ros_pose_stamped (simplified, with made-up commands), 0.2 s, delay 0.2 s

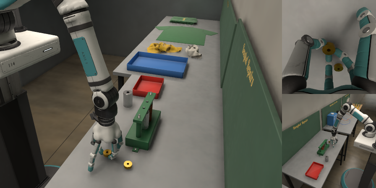R 542 -23 24, -1 0 -100, 99 16 -1, 25, tips 0 -23 146, 89 -29 145, 11 16 146, -12 15 146, -89 -29 145. Base. Camera 909 -592 676, -33 80 -50, 92 40 3
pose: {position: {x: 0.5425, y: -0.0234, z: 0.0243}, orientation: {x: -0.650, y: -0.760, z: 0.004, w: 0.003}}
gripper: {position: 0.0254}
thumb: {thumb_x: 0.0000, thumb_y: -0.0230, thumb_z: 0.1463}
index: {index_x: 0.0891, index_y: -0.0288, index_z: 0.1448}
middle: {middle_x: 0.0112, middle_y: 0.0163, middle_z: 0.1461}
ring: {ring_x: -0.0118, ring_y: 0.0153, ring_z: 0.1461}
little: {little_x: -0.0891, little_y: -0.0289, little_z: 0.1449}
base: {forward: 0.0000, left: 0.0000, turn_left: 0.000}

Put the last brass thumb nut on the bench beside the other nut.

pose: {position: {x: 0.5424, y: -0.0238, z: 0.0161}, orientation: {x: -0.655, y: -0.756, z: 0.003, w: -0.001}}
gripper: {position: 0.0267}
thumb: {thumb_x: 0.0000, thumb_y: -0.0241, thumb_z: 0.1463}
index: {index_x: 0.0896, index_y: -0.0291, index_z: 0.1446}
middle: {middle_x: 0.0113, middle_y: 0.0174, middle_z: 0.1462}
ring: {ring_x: -0.0118, ring_y: 0.0164, ring_z: 0.1462}
little: {little_x: -0.0888, little_y: -0.0287, little_z: 0.1450}
